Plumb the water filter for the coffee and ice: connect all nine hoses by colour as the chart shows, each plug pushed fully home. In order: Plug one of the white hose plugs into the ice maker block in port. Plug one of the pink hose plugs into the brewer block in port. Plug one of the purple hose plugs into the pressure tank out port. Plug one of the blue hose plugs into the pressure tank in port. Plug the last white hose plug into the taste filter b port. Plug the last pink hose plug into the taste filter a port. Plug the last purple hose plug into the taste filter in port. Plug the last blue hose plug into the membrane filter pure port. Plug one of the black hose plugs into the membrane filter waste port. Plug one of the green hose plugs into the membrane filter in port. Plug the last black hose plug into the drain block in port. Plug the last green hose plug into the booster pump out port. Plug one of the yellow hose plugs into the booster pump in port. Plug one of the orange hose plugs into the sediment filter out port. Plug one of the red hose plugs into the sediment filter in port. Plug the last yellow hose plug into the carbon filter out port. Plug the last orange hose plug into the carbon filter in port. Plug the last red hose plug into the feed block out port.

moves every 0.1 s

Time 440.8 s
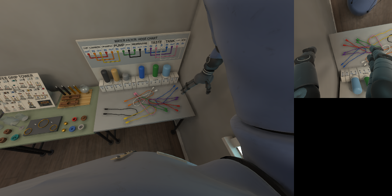C555 R586645365500600500400500507152t500408677i515590678m485590678e517475343 E504555

R499499499
hold
hold
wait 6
R498500499t500501500i500499500m500499500
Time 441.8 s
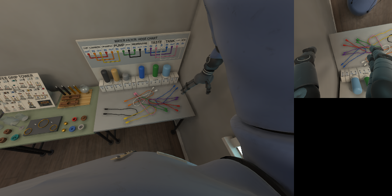C555 R586645365500600500400500507152t500408677i515590678m485590678e517475343 E504555

R499513499t500509500i500491500m500491500
R499524499t500512500i500488500m500488500
R499518499t500511499i500489499m500489499
Rt500508499i500490499m500490499
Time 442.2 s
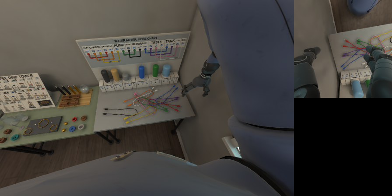C555 R586653365500600499400500507133t500421677i515577678m485577678e518481347 E504555

Rt500507500i500489500m500489500
Rt500506500i500488500m500488500
Rt500506500i500488500m500488500
Rt500507500i500488500m500488500
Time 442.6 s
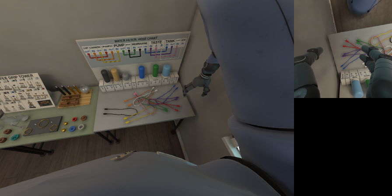C555 R586652365500600500400500507111t500429677i515563678m485563678e518481347 E504555

R499499499t500508500i500488500m500488500
R498498499t500508500i500488500m500488500
Rt500509500i500488498m500488498
Rt500509500i500488493m500488493
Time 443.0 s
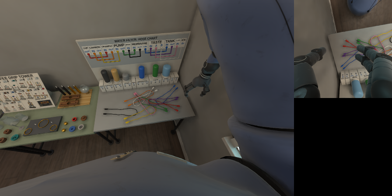C555 R586652364500600500400500507086t500439677i515548677m485548677e518481347 E504555

Rt500510500i500488488m500488488
Rt500510500i500487485m500487485
Rt500510499i500489489m500489489
Rt500512491i500490494m500490494 B501504503
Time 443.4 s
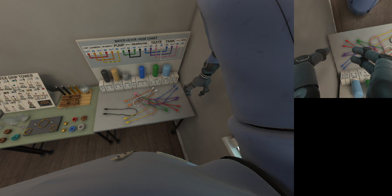C555 R586652365500600500400500507058t500451676i515532661m485532661e518481347 E504555

Rt500512486i500491498m500491498 B503512512
Rt500511484i500494499m500494499 B505523522
Rt500510490i500495500m500495500 B506533531
Rt500508495 B508543540
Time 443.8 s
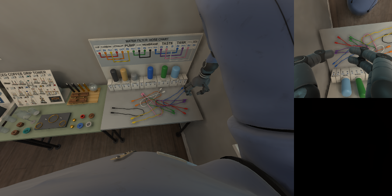C555 R584652365500600500400500507035t500466659i515524660m485524660e519481346 E504555

Rt500507499 B509551547
R499498498t500506500 B510557553
Rt500506500 B511561558
Rt500504499i500499499m500499499 B511564560
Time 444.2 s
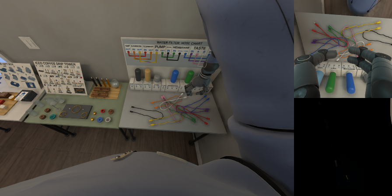C555 R585652364500600500400500507027t500473659i515523660m485523660e517480346 E504555

Rt500502500i500500499m500500499 B510564560
B510561558
Ri500501500m500501500 B510558555
B510553549
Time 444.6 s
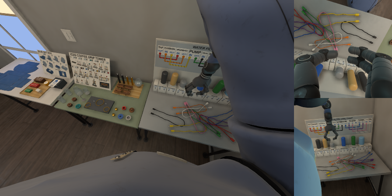C556 R586652364500600499400500507026t500475659i515523660m485523660e524480344 E504555

B508545541
B507535533
B505525524
B503514513
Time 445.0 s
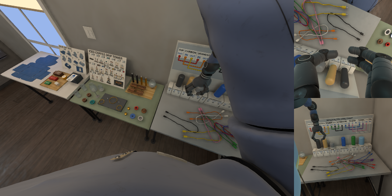C556 R587652364501600499400501507026t500475659i515523660m485523660e522481345 E504555

hold
hold
hold
hold
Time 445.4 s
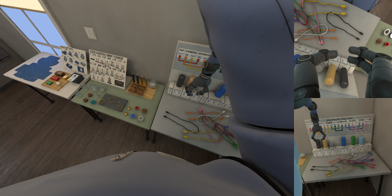C555 R586652364500600500400500507026t500475659i515523660m485523660e518481347 E504555

hold
hold
hold
hold
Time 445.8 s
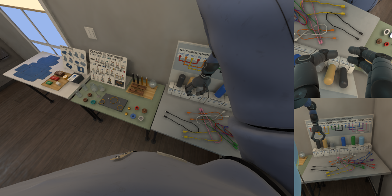C555 R586652364500600500400500507026t500475659i515523660m485523660e518481346 E504555

hold
hold
hold
R498499499
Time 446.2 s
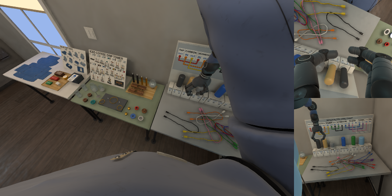C555 R586652364500600500400500507026t500475659i515523660m485523660e518481347 E504555

R500500499
R502501498500500499500
R504502498
R506503498501501499500
